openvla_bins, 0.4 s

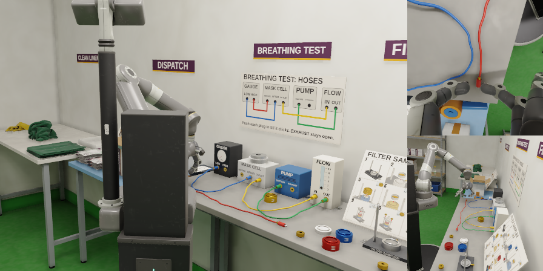R -79 188 1864, -5 95 30, -72 17 -67, 20, tips 0 -23 158, 30 123 158, 0 21 160, -30 125 157. Base. Camera 616, 1 -98 -19

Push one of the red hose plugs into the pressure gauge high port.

109 131 134 114 110 124 34 128 128 128 128 128 128 128 128 128 128 128 128 128 128 128
